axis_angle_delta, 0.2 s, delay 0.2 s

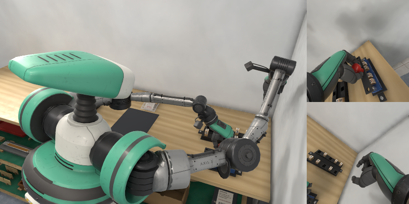R 671 -356 294, 3 -1 -100, 96 28 2, 20, tips 15 23 124, 16 72 125, 6 44 74, -10 40 66, -22 39 60. L 514 -278 95, 4 -6 -100, -27 96 -7, 11, tips 15 -30 124, 21 -57 126, 4 -54 125, -12 -50 122, -28 -53 109. Base. Camera -299 -538 807, 68 52 -52, 62 -79 2

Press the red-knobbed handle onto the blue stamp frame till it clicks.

right position: 0.0 0.0 0.0; gripper: 2.0; thumb: 0.0 0.0 0.0; index: 0.0 0.0 0.0; middle: 0.0 0.0 0.0; ring: 0.0 0.0 -0.1; little: 0.1 0.0 0.0
left position: -0.4 -0.2 -0.8; rotation: 0.29 -0.78 0.56 1.0; gripper: 0.0; thumb: 0.1 -0.4 0.0; index: -0.1 0.5 -0.1; middle: 0.0 0.1 0.0; ring: 0.0 0.0 0.0; little: 0.0 0.0 0.0
base: 0.0 0.0 0.0
